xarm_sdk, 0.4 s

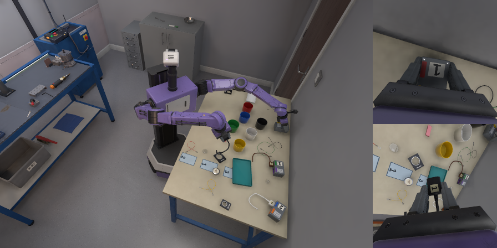R 571 65 292, 11 42 -90, 17 89 43, 31. L 612 697 48, 37 38 -84, 72 -70 0, 60. Base. Camera 1012 -513 1229, -53 36 -77, 52 85 3
right.set_servo_cartesian([570.9, 65.3, 292.3, 154.5, 1.6, 168.5])
right.set_gripper_position(280)
left.set_servo_cartesian([612.4, 696.8, 48.4, -180.0, -32.4, 45.6])
left.set_gripper_position(541)
base.move(0.0, 0.0, 0.0)

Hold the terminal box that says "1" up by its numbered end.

right.set_servo_cartesian([570.2, 64.5, 292.9, 154.4, 1.7, 168.5])
right.set_gripper_position(192)
left.set_servo_cartesian([597.2, 683.6, 126.3, -179.9, -32.4, 45.7])
left.set_gripper_position(449)
base.move(0.2, 0.0, 0.0)
